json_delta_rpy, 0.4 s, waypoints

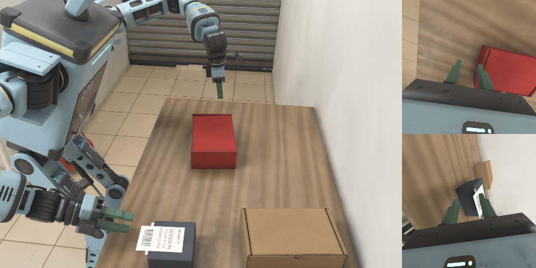R 342 -444 80, 92 16 -35, 36 -5 93, 45. L 541 181 145, 12 1 -99, 10 -99 0, 36. Base. Camera 604 -1030 799, -9 81 -58, 99 12 1

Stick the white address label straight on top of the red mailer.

{"right": {"position": {"x": 0.7, "y": -40.3, "z": 7.4}, "rotation": {"roll": -5.4, "pitch": -6.3, "yaw": -4.6}}, "left": {"position": {"x": 0.2, "y": 0.1, "z": 0.7}, "rotation": {"roll": -0.1, "pitch": 0.0, "yaw": -0.1}}, "base": {"forward": 0.2, "left": 0.0, "turn_left": 0.0}}
